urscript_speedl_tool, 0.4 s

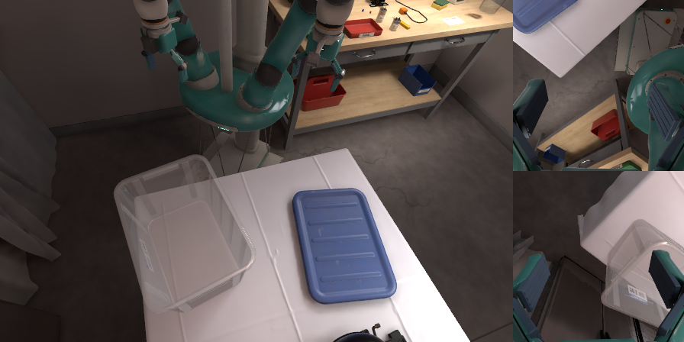R -222 505 671, 0 100 0, 89 0 -46, 96. L 178 462 609, 0 100 0, -89 0 46, 96. Camera 934, 5 82 57, 100 -6 0

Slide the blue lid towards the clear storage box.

speedl(in_tool([-0.001, 0.000, 0.001, 0.00, 0.00, 0.00]), a=5) # right
rq_move(0) # right
speedl(in_tool([-0.001, -0.019, 0.046, 0.17, -0.10, -0.09]), a=5) # left
rq_move(40) # left
